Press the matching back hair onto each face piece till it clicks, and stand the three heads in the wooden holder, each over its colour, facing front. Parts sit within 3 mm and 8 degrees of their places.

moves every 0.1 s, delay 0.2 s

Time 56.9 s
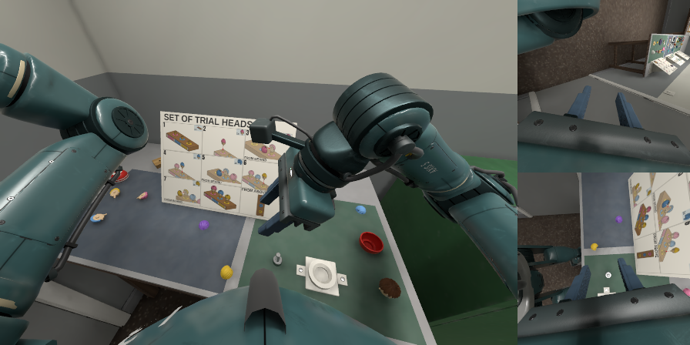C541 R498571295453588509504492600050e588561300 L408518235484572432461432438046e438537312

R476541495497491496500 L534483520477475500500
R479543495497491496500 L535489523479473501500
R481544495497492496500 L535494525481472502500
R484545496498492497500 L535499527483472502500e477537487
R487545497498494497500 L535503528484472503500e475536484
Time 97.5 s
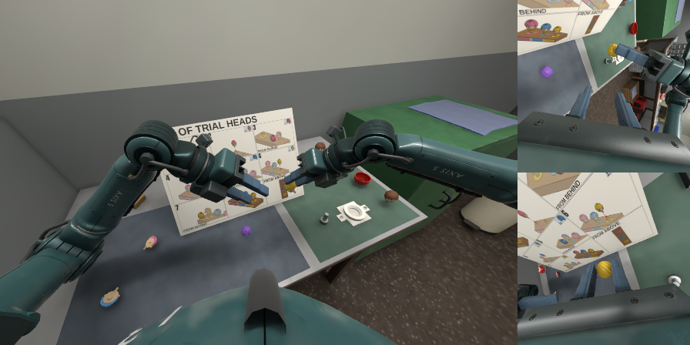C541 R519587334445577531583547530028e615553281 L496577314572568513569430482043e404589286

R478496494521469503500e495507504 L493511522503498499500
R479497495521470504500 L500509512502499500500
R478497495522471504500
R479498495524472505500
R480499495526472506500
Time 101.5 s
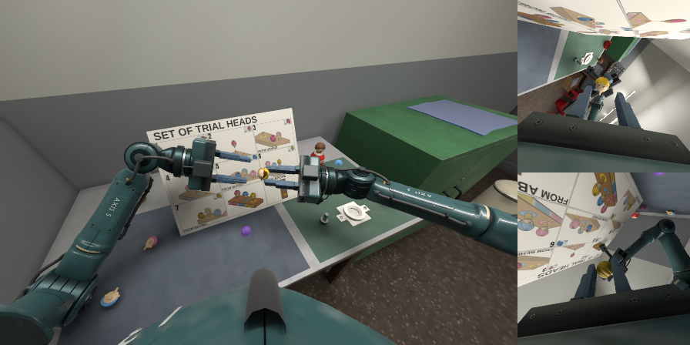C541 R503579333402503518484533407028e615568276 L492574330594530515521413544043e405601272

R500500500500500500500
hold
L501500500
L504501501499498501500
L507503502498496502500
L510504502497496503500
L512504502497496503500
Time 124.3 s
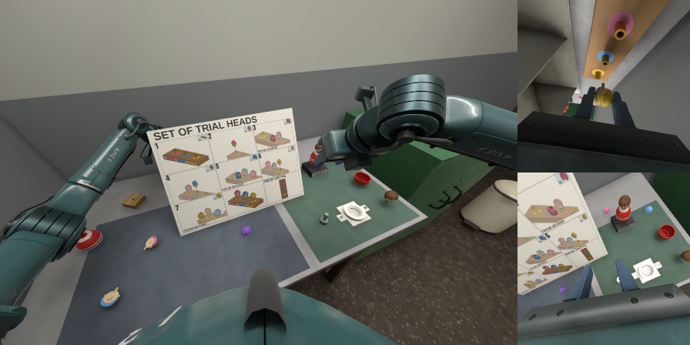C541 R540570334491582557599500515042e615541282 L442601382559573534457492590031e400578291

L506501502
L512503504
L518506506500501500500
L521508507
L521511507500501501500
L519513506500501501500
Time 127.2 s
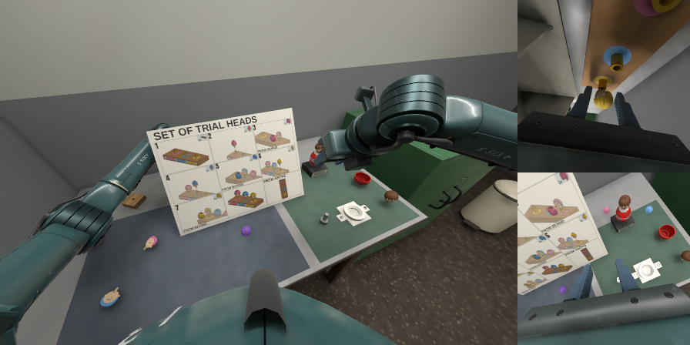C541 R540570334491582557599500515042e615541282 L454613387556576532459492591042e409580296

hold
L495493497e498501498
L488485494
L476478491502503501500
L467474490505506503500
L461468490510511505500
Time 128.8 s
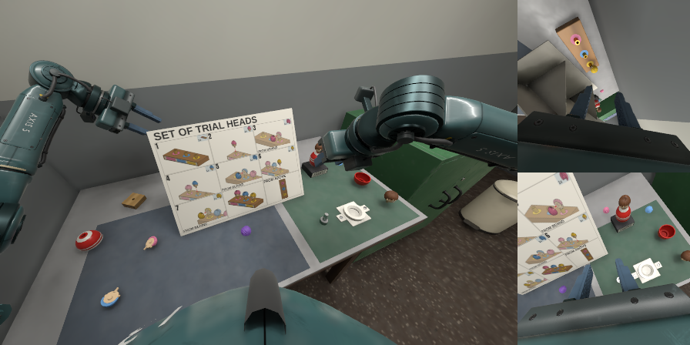C541 R540570334491582557599500515042e615541282 L419565372558571540514443581042e386565286

L522453480516515508500
L531457479516515509500
L537461479515514509500
L544467478514513508500
L549472478513513508500
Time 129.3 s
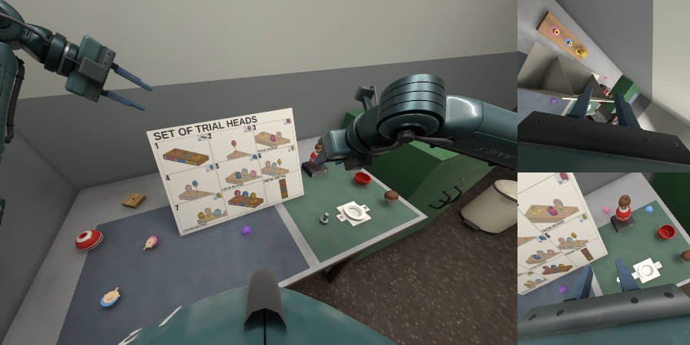C541 R540569334491582557599500515042e615541282 L429540362558568545544428554042e384557286

L553476478513512508500e517495517
L555479478513511507500e520493519
L556483478512511507500
L557487478512511507500
L558490477512511507500
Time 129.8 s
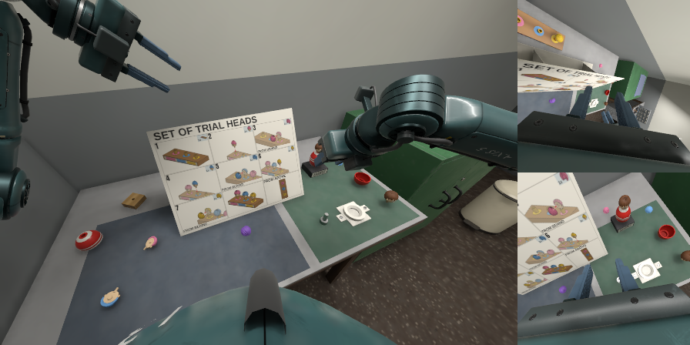C541 R540570334491582557599500515042e615541282 L455526351558565549563426525042e391553294

L559493476512510507500
L558496475512510508500
L558499474511510508500
L557502472510509507500e536489517
L555505470509507505500
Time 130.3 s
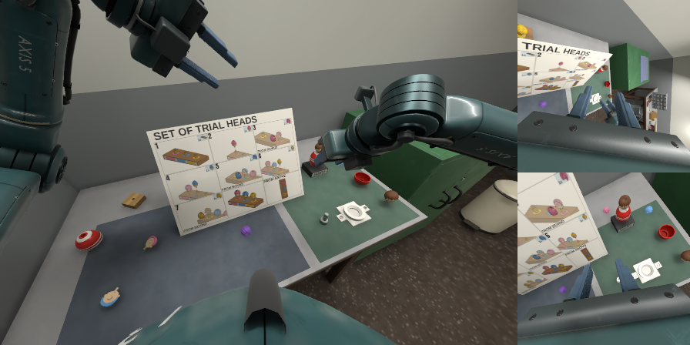C541 R540569334491582557599500515042e615541282 L486522338558563552575434496042e404546303

L546507472505504503500
L534507477
L518505487
L506502496
hold
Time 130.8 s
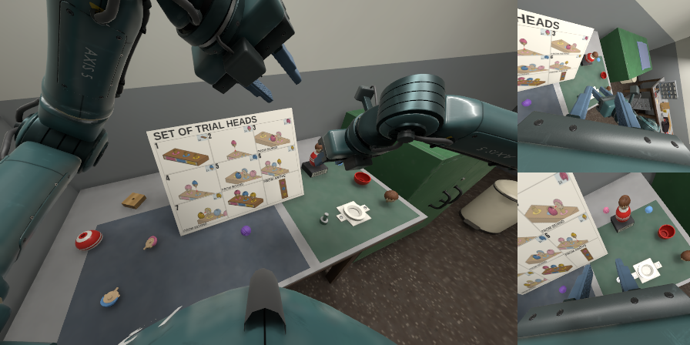C541 R540569334491582557599500515042e615541282 L509525325558562553579440484042e421540310

hold
L500500500
hold
B500499505
B500496514
B499492526
B499489537
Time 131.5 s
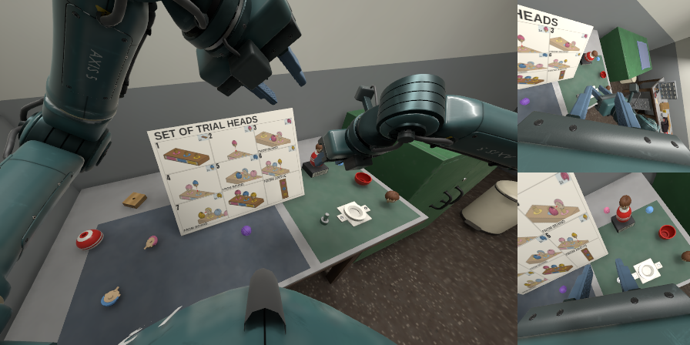C541 R540569334491582557599500515042e615541281 L510525325558562553578440484042e423540310

B499486547
B500483556
B500481564
B500479571
B499478576
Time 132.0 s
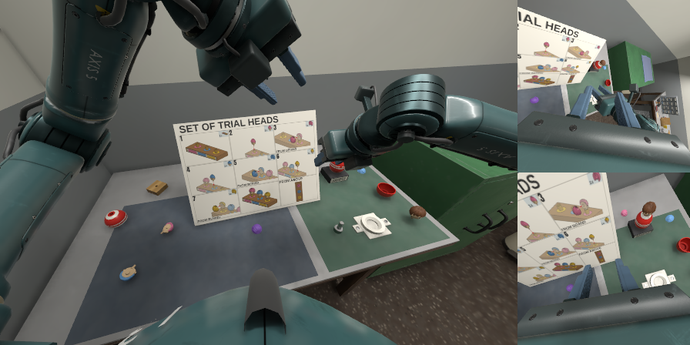C541 R540569334491582557599500515042e615541279 L510525325558562553578440484042e423540312

B499477580
B500476582
B500476583
B500476583
B499477580
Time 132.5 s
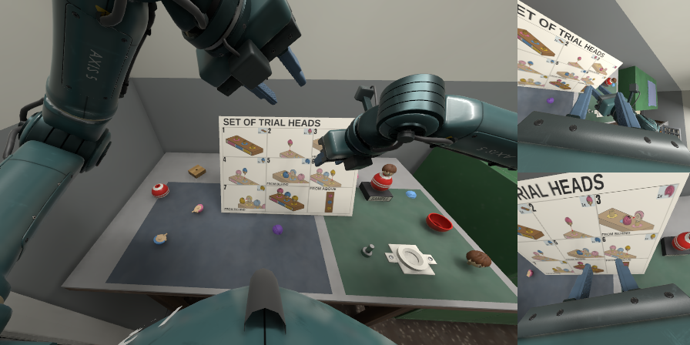C541 R540569334491582557599500515042e615541278 L510525325558562553578440484042e424540312

B499478576
B500480570
B500481564
B500483556
B499486547
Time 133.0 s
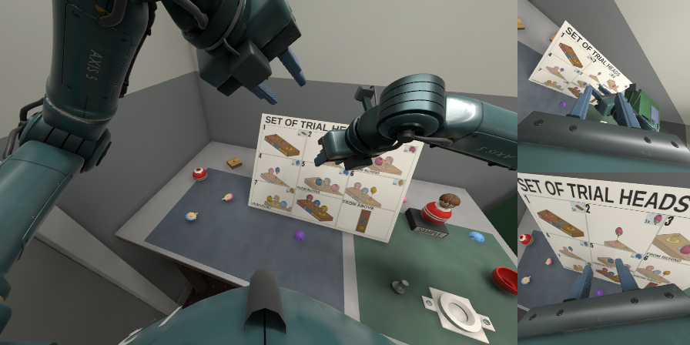C541 R540569334491582557599500515042e615541279 L510525325558562553578440484042e423540312

B499490537
B499493527
B500496516
hold
hold
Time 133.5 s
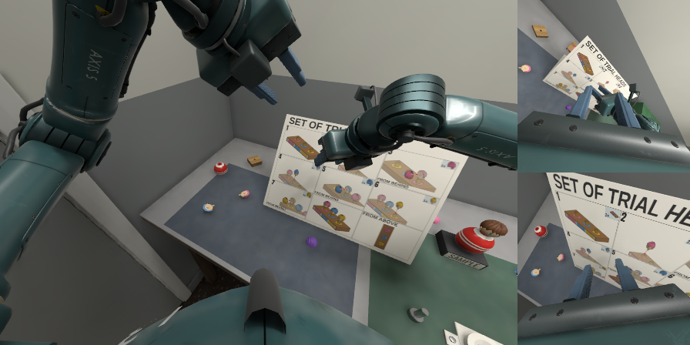C541 R540569334491582557599500515042e615541281 L510525325558562553578440484042e423540311

hold
hold
hold
R516494496
R533487490499499500500
R549483483498497499500
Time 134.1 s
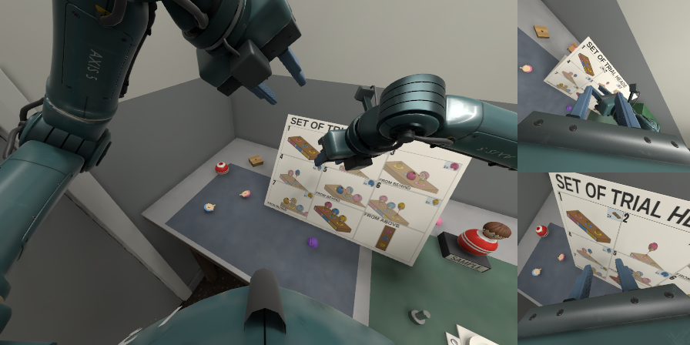C541 R540569334491582557599500515042e615541282 L510525325558562553578440484042e422540310

R556484478497494499500
R560488475497493498500
R560492472497493498500
R559497470497493498500
R559500469497493499503
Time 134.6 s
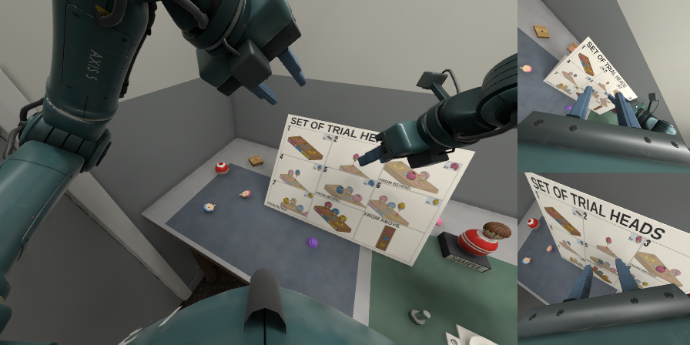C541 R564562325489583554598499522042e629541256 L510525325558562553578440484042e422540310

R559504469497492499500
R559508469497492498500e494504437
R559513470497492498500e490506445 Le501501501
R558516471497492498500e488507453
R558520472497492498500
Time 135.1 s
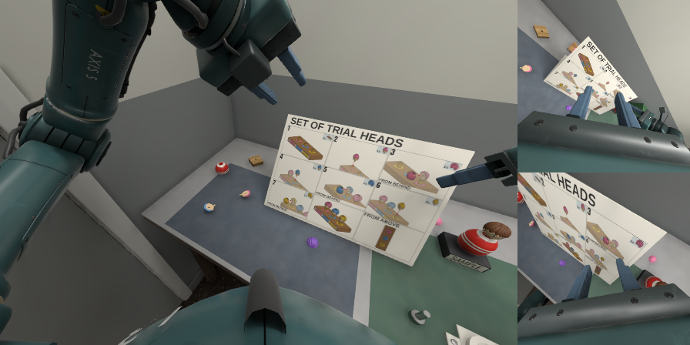C541 R595562309485586548594498535045e632542218 L510525325558562553578440484042e422540310

R557523473497492498500
R557526475497492498500
R556529477498492498500e495502487
R556532480498492498500e500503497
R554535483497491498500e502503505 Le501499500
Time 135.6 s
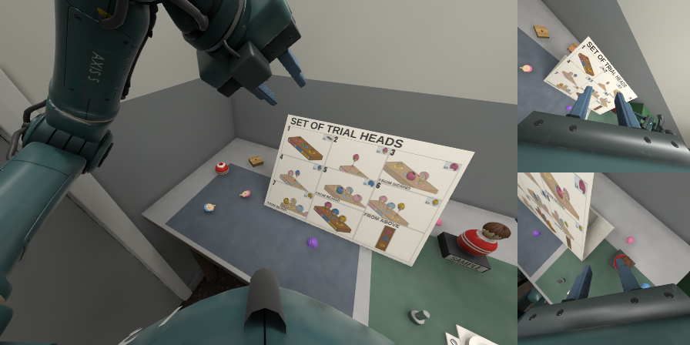C541 R626573295481589541588497548045e626544200 L510526325558562553578440484042e423541310

R552538487497490498500e506501514
R550542491497490498500e508502521
R546547495497489498500
R539548500497488498500
R525544504497491499500
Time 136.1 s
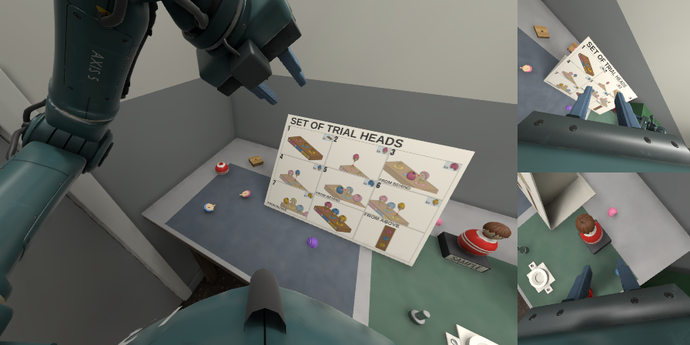C541 R653592286476591533579498561045e628545203 L510525325558562553578440484042e423541310

R512536507498494499500
R503521505
R500508503
hold
hold
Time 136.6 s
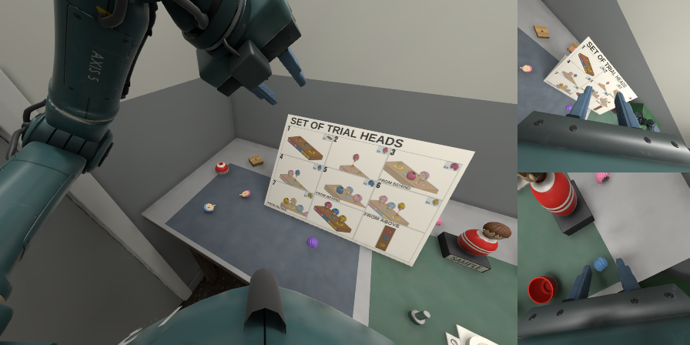C541 R665612287473593526570501572045e632545217 L510525325558562553578440484042e423541310

hold
hold
R496508498500502500500
R493516496501504500500
R492521497501504500500
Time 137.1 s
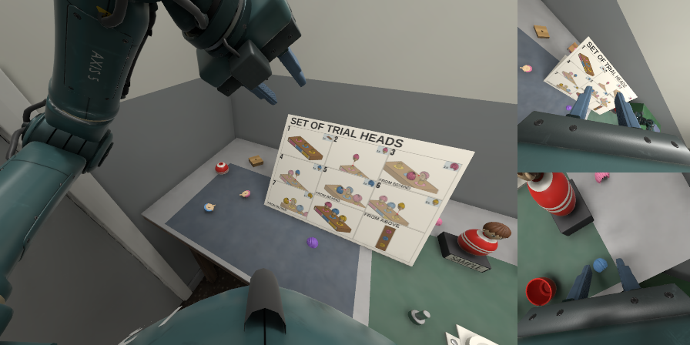C541 R665612287473593526570500571045e632545217 L510525325558562553578440484042e423541310

R493520501
R496513502
hold
R500500500
R500500500499500500497
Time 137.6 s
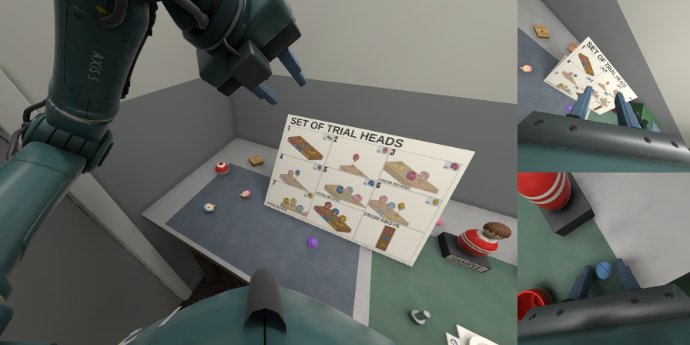C541 R662621286474593528573499568045e631545216 L510525325558562553578440484042e423541310

hold
hold
R500500500501500500497
hold
R500500500500500500497
hold
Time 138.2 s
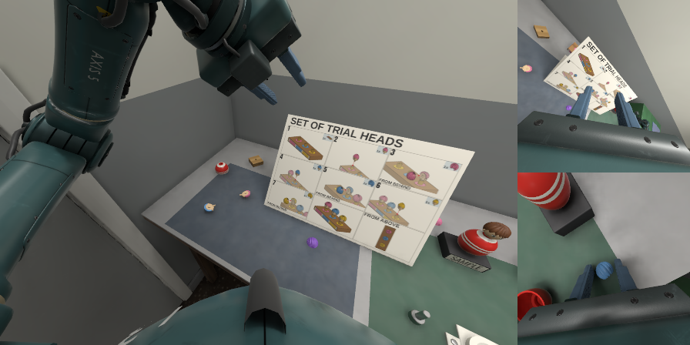C541 R662621286474593528573500568039e631545216 L510525325558562553578440484042e423541310

R500500501500500500497
R500500500
R500500500500500500497
hold
R500500500500500500497
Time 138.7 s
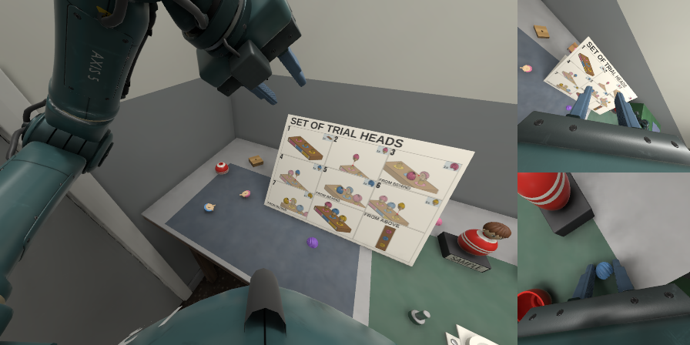C541 R662621286474593528573500568033e631545216 L510525325558562553578440484042e423541310

hold
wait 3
R500489500
R497476498500499500500e497501489
R485463491499494501500e494501478
R470456484499489503500
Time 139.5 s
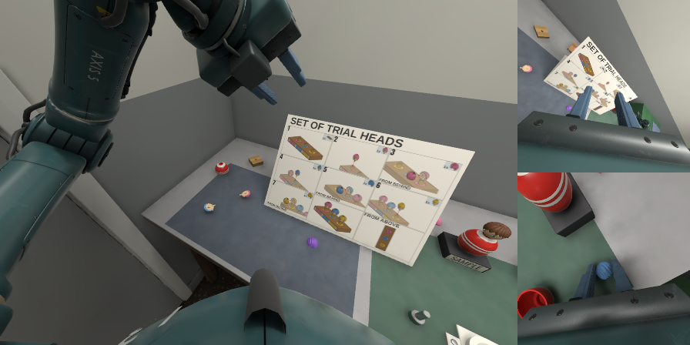C541 R661618286474593528573500569030e631545215 L510525325558562553578440484042e423541310

R455459483499486503500
R445465486499486503500
R438472492499487504500e491499478
R434477497499489504500e494501486
R432481502500490504500e496501491
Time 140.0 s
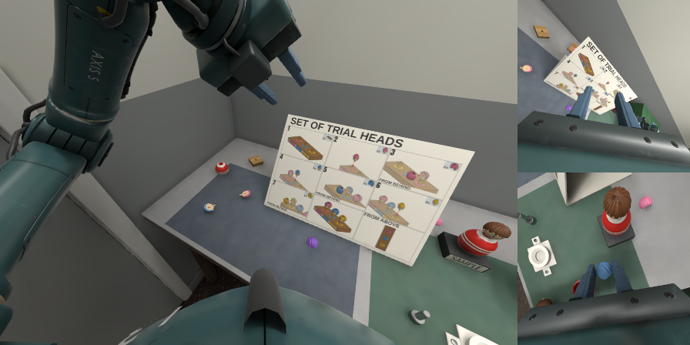C541 R638597279466592520556503583030e626544200 L510525325558562553578440484042e423541310

R431484506500490504500e500500499
R430487510500491504500e504500509
R430489513500491504500e507500516
R431491515500492504500e510500524
R431493517500492503500e513500532
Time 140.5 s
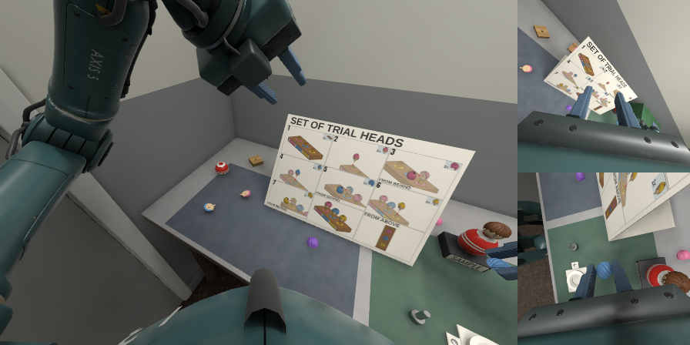C541 R607589282459590513543506590030e626544199 L510525325558562553578440484042e423540310

R431496518500493503500
R432497520500493503500
R433499522500493504500
R433500523501493504500
R433502524501493503500
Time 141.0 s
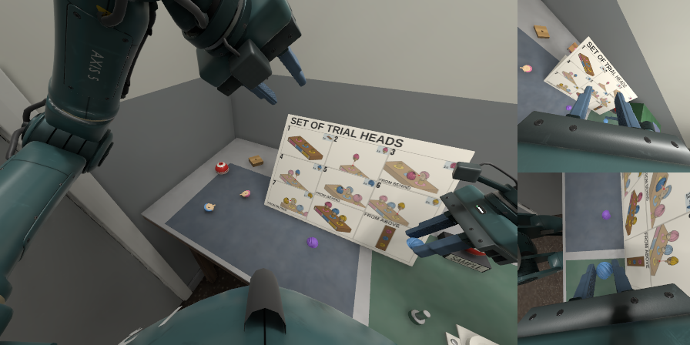C541 R572587292453588508530508595030e632544218 L510525325558562553578440484042e423541310

R434503525501493503500
R434505527501494503500e482500579
R435506528501494504500e473499577
R435508528501493504500e466501571
R436510529501493503500e460506566
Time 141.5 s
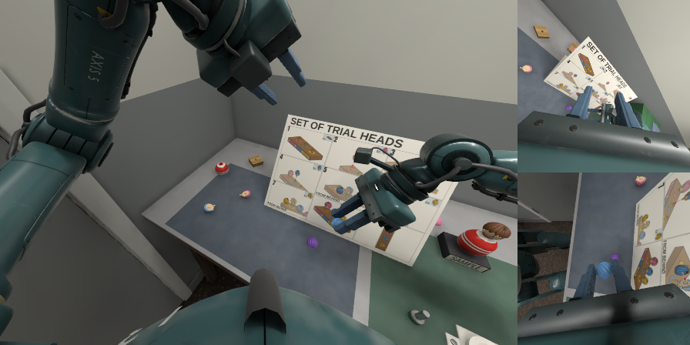C541 R538589305448585503518507598030e629545256 L510526325558562553578440484042e423541310

R436511530501494503500e455508560
R436512530501494504500e451507553
R437514530502493504500
R438516531502492504500
R439519531502492505500
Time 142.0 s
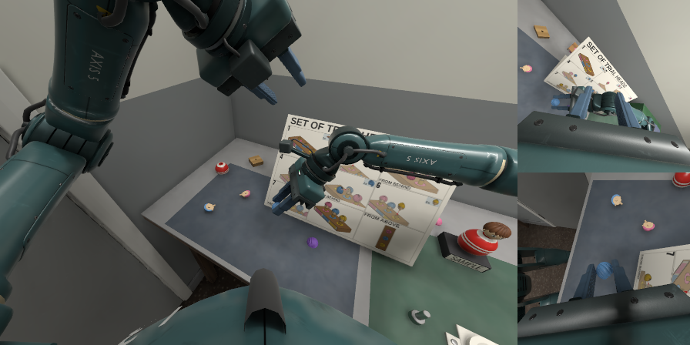C541 R505594320443582497505507600030e608546289 L510525325558562553578440484042e423540310

R440521531502492505500
R442525530503491506500
R446527528503490506500
R459529523503492505500
R473527516502495504500
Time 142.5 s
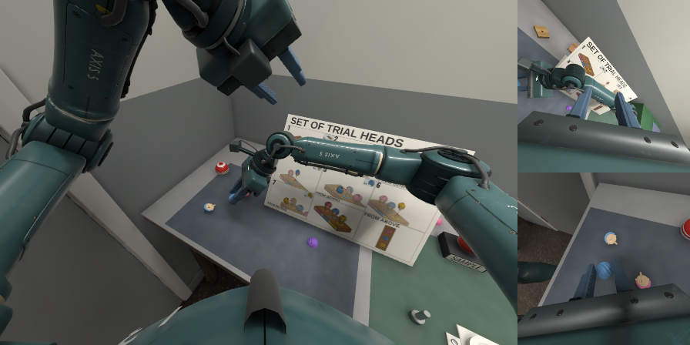C541 R475604335437577490489504599030e579555305 L510525325558562553578440484042e423540310

R486518509
hold
hold
R500501500
R499501500500500500495
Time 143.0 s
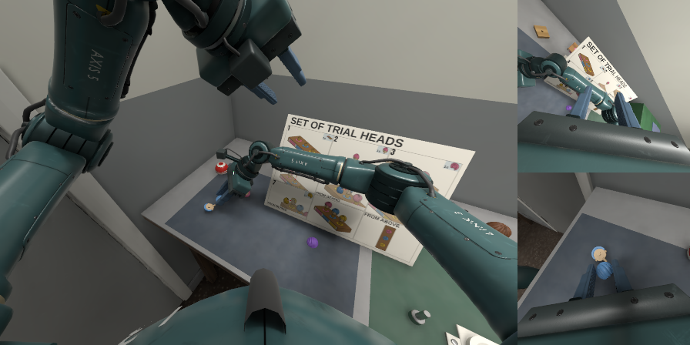C541 R465613340434574487483501598030e564564307 L510525325558562553578440484042e423540310

R494500498
R488499495
R485500494
R485502494500500501500
R486504495
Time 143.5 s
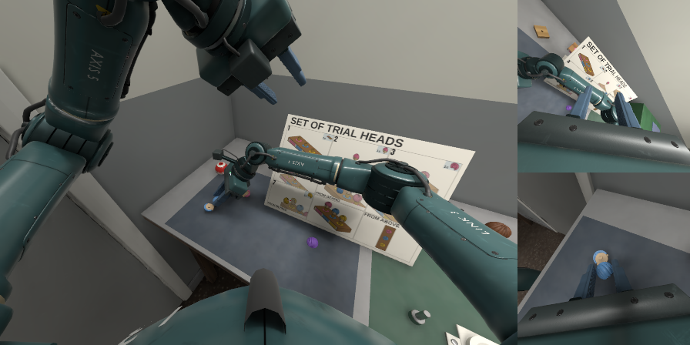C541 R462613339434574487483501598029e562564307 L510525325558562553578440484042e423540310

R488507495499500501500
R492505497
hold
R500500500
hold
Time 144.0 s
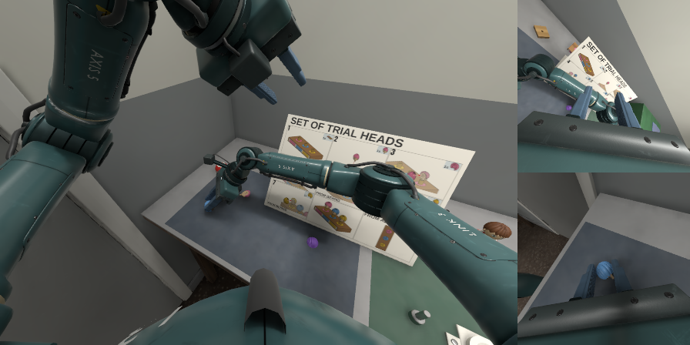C541 R456615337433573487483502598029e557565306 L510525325558562553578440484042e423540310

hold
R500501500
R499502500
R499503499
R499503499
R499502500
R499502500
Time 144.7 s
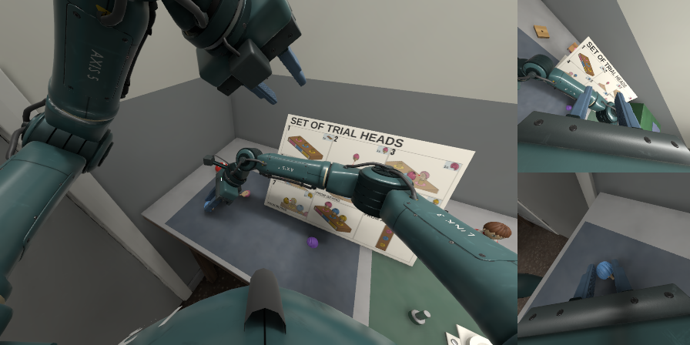C541 R456616336433573487483502598029e557566306 L510525325558562553578440484042e423540310

hold
hold
hold
R499503500500500500492
R498506500
R496509499
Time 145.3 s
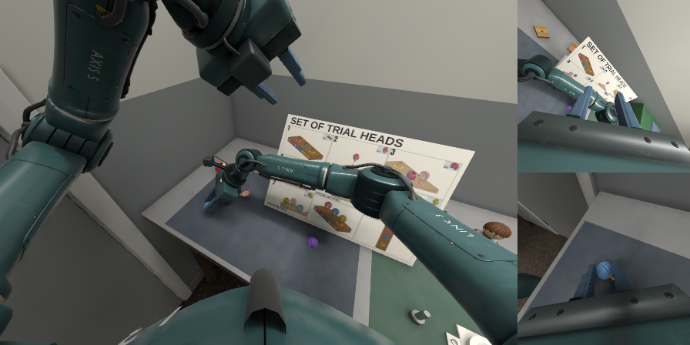C541 R455617336433573487483502598029e556566306 L510525325558562553578440484042e423540310

R495511499
R495514498
R494516499
hold
hold
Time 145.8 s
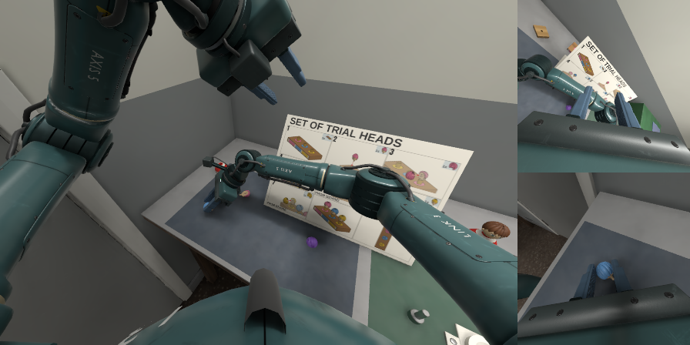C541 R455617337433573487483502598029e555567307 L510525325558562553578440484042e422541311

hold
R496515499
R499507499
R502498500
R503489500
